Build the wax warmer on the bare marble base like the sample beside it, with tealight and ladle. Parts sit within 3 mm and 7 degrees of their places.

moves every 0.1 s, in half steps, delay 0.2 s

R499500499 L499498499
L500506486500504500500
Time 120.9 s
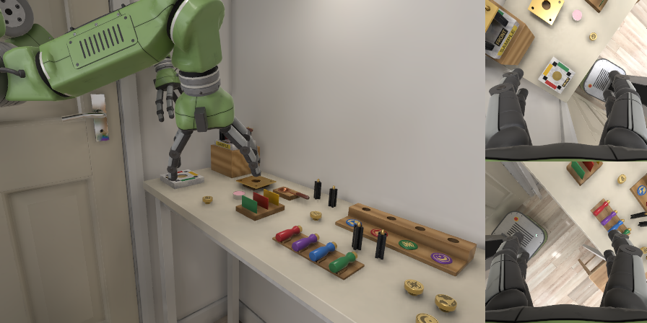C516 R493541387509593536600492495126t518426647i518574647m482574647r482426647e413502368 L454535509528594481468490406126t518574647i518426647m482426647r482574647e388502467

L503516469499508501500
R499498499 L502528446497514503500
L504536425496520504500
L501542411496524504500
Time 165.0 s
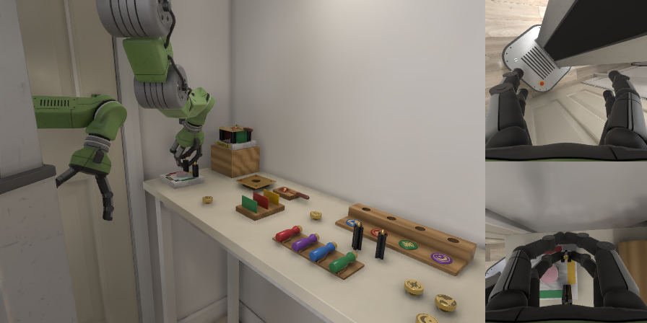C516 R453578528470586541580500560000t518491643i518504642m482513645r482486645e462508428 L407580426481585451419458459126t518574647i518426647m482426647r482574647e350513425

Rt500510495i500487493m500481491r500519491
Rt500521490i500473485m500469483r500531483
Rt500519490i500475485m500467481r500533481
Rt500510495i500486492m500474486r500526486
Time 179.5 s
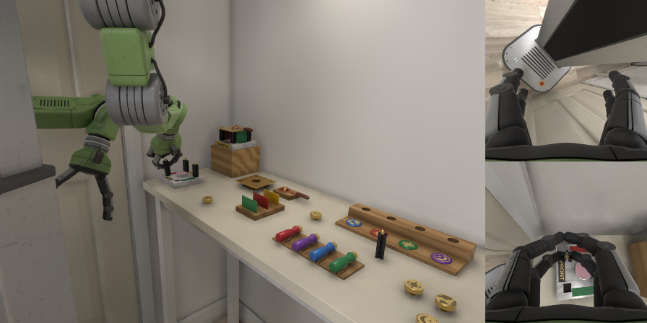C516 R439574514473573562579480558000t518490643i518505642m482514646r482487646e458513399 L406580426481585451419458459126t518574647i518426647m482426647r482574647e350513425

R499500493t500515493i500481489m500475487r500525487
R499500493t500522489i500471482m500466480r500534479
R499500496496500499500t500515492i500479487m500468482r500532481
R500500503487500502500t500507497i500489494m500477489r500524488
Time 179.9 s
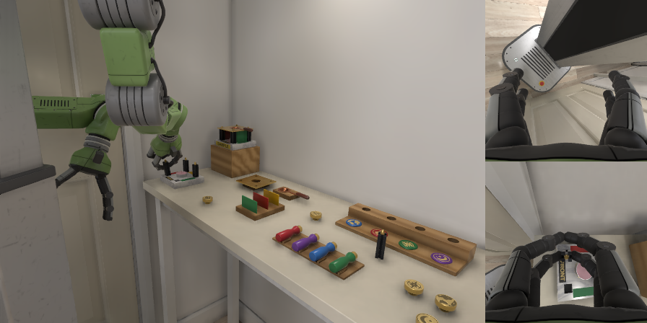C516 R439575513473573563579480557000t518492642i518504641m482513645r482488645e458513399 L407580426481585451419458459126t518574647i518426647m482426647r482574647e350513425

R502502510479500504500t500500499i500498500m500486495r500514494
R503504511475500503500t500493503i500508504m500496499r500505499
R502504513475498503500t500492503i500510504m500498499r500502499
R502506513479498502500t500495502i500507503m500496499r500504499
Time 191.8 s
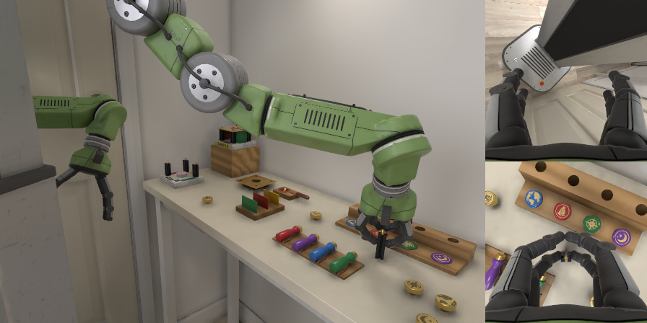C516 R579581399521587545590500457000t518492644i518504642m482513646r482487645e494505390 L407580426481585451419458459126t518574647i518426647m482426647r482574647e350513425

R499496501t500493502i500509503m500499500r500501500
R499490501t500493502i500509503r500501500
R499482501t500498501i500503501m500493498r500506498
R497470500t500510495i500486493m500480490r500519491
R499460499t500520490i500473485m500469482r500531483
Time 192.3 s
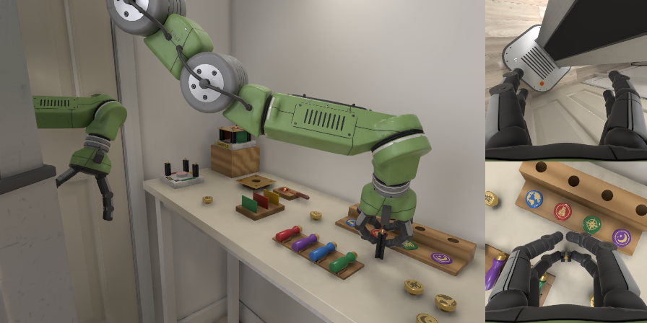C516 R579580399521587545590500457006t518487645i518510644m482514646r482485646e494505390 L407580426481585451419458459126t518574647i518426647m482426647r482574647e350513425

R499462499t500517490i500476485m500468481r500532481
R499472499t500509496i500488493m500476488r500524488
R497486500t500502499i500497499m500486494r500515494
Rt500495502i500507503m500495498r500505498
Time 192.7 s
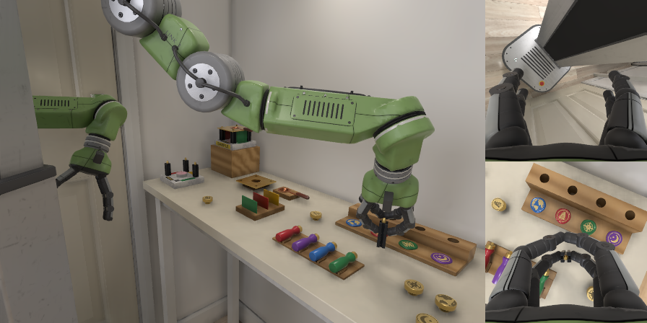C516 R579573399522587545590500457000t518493642i518503641m482512645r482487645e492504390 L407580426481585451419458459126t518574647i518426647m482426647r482574647e350513425

Rt500492503i500511504m500499500r500501500
hold
Rt500505498i500493497m500486494r500514494
Rt500517492i500476488m500473486r500527486
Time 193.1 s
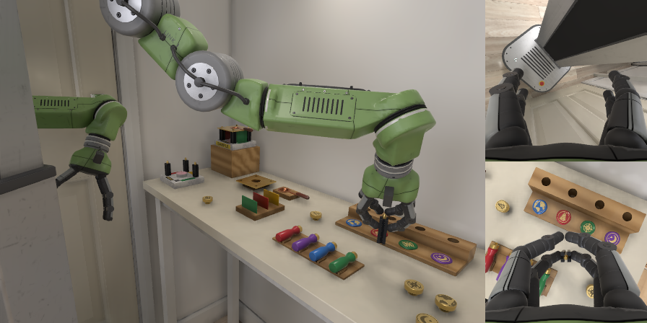C516 R579572399521587545590500457004t518488644i518508643m482514645r482486645e492504390 L407580426481585451419458459126t518574647i518426647m482426647r482574647e350513425

Rt500521489i500472483m500468481r500532481
Rt500513493i500482489m500471483r500529484
Rt500506497i500492496m500480490r500520491
Rt500498500i500502501m500489496r500511496
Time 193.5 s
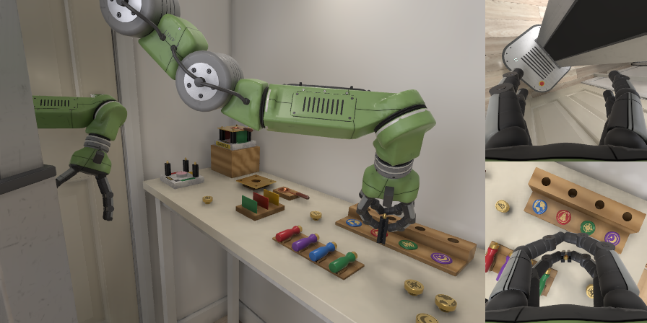C516 R579572399521587545590500457000t518492642i518503641m482512645r482487645e492504390 L407580426481585451419458459126t518574647i518426647m482426647r482574647e350513425

Rt500492503i500512505m500499500r500501500
Rt500492503m500499500r500501500
Rt500498501i500504502m500494498r500506498
Rt500511495i500485492m500480491r500520491
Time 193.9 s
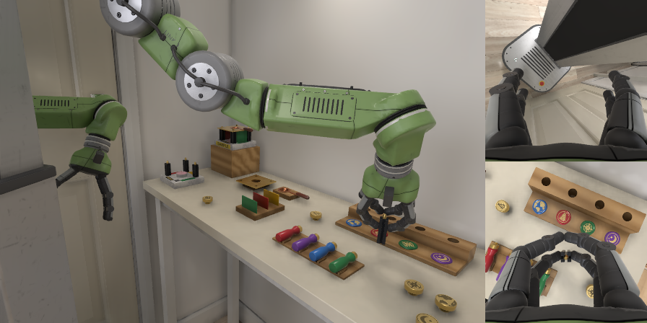C516 R579572399521587545590500457001t518489643i518506642m482513646r482486645e492504390 L407580426481585451419458459126t518574647i518426647m482426647r482574647e350513425

Rt500521489i500471483m500469482r500532482
Rt500518490m500468480r500532481
Rt500512494i500484491m500471484r500529484
Rt500505497i500493496m500480490r500520490
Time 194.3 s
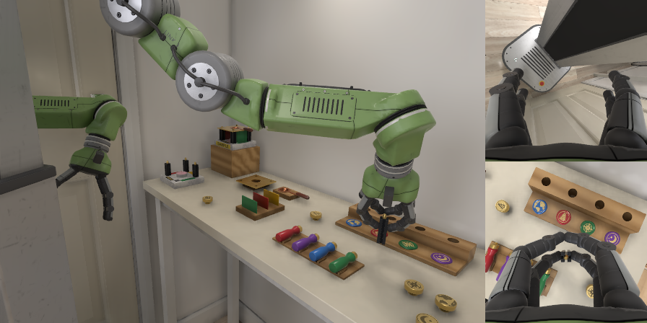C516 R579572399521587545590500457000t518492642i518503640m482512645r482487645e492504390 L407580426481585451419458459126t518574647i518426647m482426647r482574647e350513425

Rt500498501i500502501m500489496r500511496
Rt500491503i500512505m500499500r500501500
Rm500499500r500501500
Rt500498501i500504502m500494498r500506498
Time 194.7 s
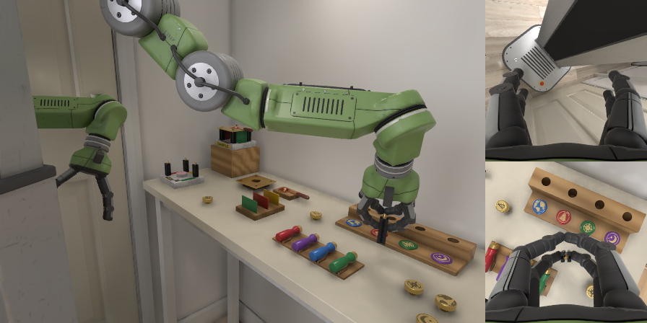C516 R579572399521587545590500457000t518491643i518505641m482513645r482486645e492504390 L407580426481585451419458459126t518574647i518426647m482426647r482574647e350513425

Rt500511495i500485492m500480490r500520490
Rt500521490i500471483m500468482r500532482
Rt500518491i500475485m500468481r500532482
Rt500512494i500484491m500471484r500529484
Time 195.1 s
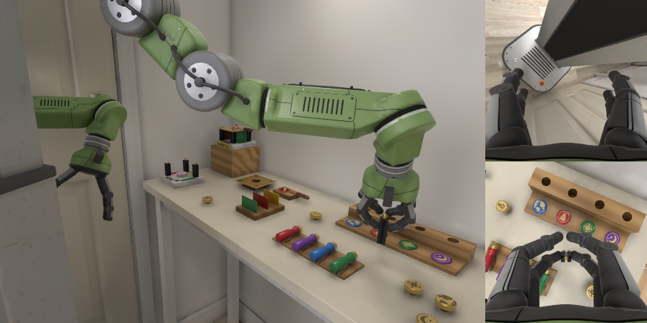C516 R579572399521587545590500457000t518492642i518504641m482513645r482487645e492504390 L407580426481585451419458459126t518574647i518426647m482426647r482574647e350513425

Rt500505498i500493497m500480490r500520491
R497488509499498499500t500498501i500502502m500489496r500511496
R495470520499494499500t500491503i500511505m500499500r500501500
R491462547497488500500i500511504r500501500
R482472581497480500500t500498500i500502500m500493497r500507497
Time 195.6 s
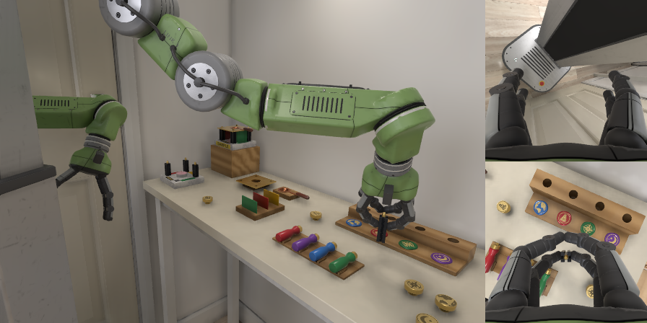C516 R578569401521587545591499458001t518489643i518506643m482513646r482486646e491504391 L407580426481585451419458459126t518574647i518426647m482426647r482574647e350513425

R477484606496472499500t500512495i500484492m500479490r500521490
R473494613496470499500t500522489i500471483m500468481r500532481
R469498612496470499500t500518491i500476486m500468481r500532482
R466498609497470497500t500511494i500485491m500472484r500528485
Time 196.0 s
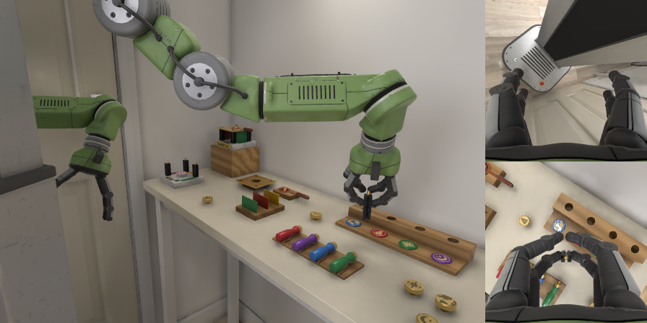C516 R574565421514588545597498475000t518492642i518503640m482512645r482487645e489504397 L407580426481585451419458459126t518574647i518426647m482426647r482574647e350513425

R461498608497470497500t500504498i500494497m500481491r500519491
R457498604500470497500t500497501i500503502m500490496r500510497
R450498602500470497500t500491503i500512505m500499500r500501500
R444498600500470497500r500501500
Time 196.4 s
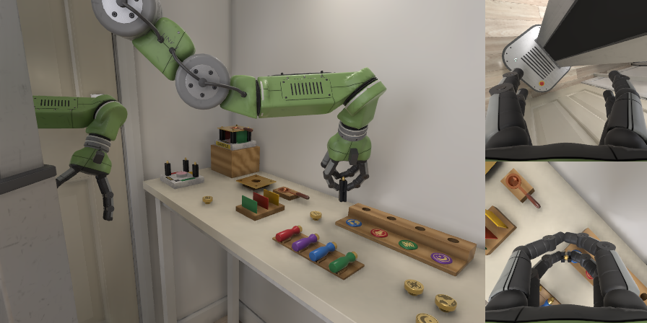C516 R566566444506589545600495497000t518491642i518504641m482513645r482487645e486505404 L407580426481585451419458459126t518574647i518426647m482426647r482574647e350513425

R440496598501472496500t500499500i500502500m500493497r500507497
R436496594503474497500t500513495i500483492m500479490r500521490
R427498588503474497500t500522489i500471483m500467481r500532481
R422498583506474497500i500476486
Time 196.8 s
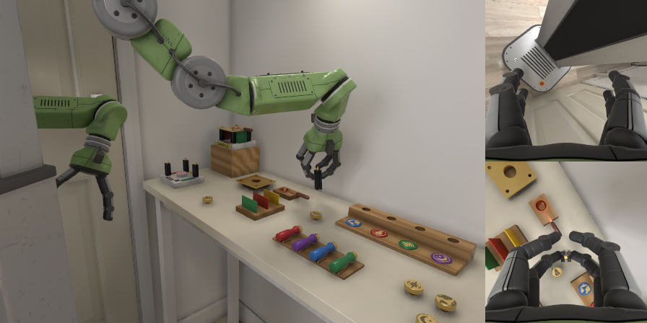C516 R555565462500589545599493515008t518486644i518511644m482513645r482486645e483505408 L407580426481585451419458459126t518574647i518426647m482426647r482574647e350513425

R416498577506476497500t500511494i500485491m500472484r500528485
R412498573507476499500t500504498i500494497m500481491r500519491
R407498566507478499500t500497501i500503501m500490496r500510496
R402498558508480500500t500491503i500512505m500499500r500501500
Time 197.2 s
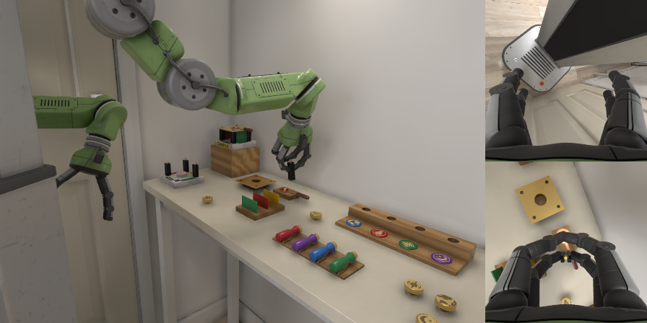C516 R538565480493589546594490533000t518492642i518503640m482512645r482487645e477506411 L407580426481585451419458459126t518574647i518426647m482426647r482574647e350513425

R397498551508482500500m500499500r500501500e459514488
R396500543510482501500t500499500i500502501m500493497r500507497e460514483
R393500538510484501500t500512495i500483492m500479490r500521490e460510478
R391498531510486501500t500522489i500470482m500468481r500533481e460506472
